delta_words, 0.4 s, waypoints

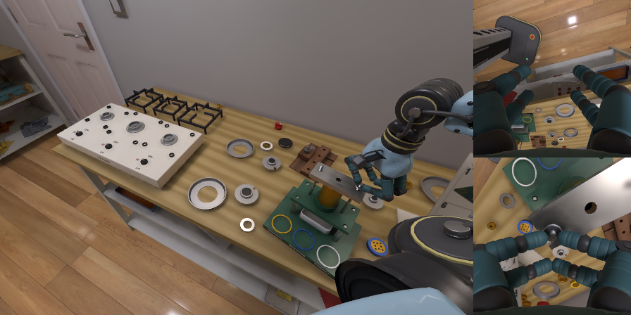R 303 398 291, 0 100 0, -35 0 94, 9, tips 18 -12 109, 19 13 109, -19 6 108, -19 -6 108. L -331 243 25, 0 100 0, -74 0 67, 49, tips 19 33 131, 19 -33 131, -19 -33 131, -19 33 131. Base. Head -29 46. Camera 613, 0 72 70, 100 0 0

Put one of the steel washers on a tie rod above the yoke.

R down 9 tipaway 0 open 1t500499500i500501500m500501500r500499500 L right 0 open 1t500500500i500500500m500500500r500500500 B500500500 E501500
